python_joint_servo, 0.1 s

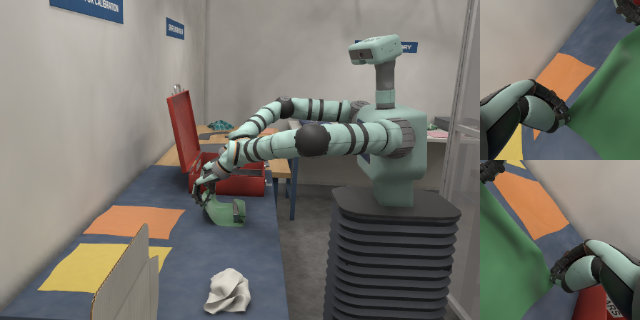R joints 100 28 -100 70 -130 55 -122, 638 -3 69, 4 1 -100, 99 16 4, 0, tips 13 37 102, 18 47 104, 4 45 104. L joints 87 56 -88 86 74 -54 73, 633 192 71, 3 -1 -100, -99 12 -4, 0, tips 14 -36 103, 18 -47 104, 3 -46 104. Torso joints 250. Base. Camera 457 1514 528, 5 -97 -23, -100 -6 4
right.servo_j([1.747, 0.491, -1.743, 1.230, -2.275, 0.961, -2.136])
right.gripper.move(0.000)
right.move_thumb(0.013, 0.037, 0.102)
right.move_index(0.018, 0.047, 0.104)
right.move_middle(0.004, 0.045, 0.104)
left.servo_j([1.521, 0.981, -1.538, 1.509, 1.297, -0.946, 1.278])
left.gripper.move(0.000)
left.move_thumb(0.014, -0.036, 0.103)
left.move_index(0.018, -0.047, 0.104)
left.move_middle(0.003, -0.046, 0.104)
torso.move(0.250)
base.move(0.000, 0.000, 0.000)

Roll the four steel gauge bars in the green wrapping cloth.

right.servo_j([1.786, 0.532, -1.746, 1.331, -2.292, 1.005, -2.096])
right.move_thumb(0.014, 0.041, 0.101)
right.move_index(0.017, 0.042, 0.103)
right.move_middle(0.004, 0.045, 0.103)
left.servo_j([1.559, 1.036, -1.558, 1.608, 1.308, -0.979, 1.335])
left.move_thumb(0.014, -0.041, 0.101)
left.move_index(0.018, -0.042, 0.102)
left.move_middle(0.004, -0.044, 0.103)
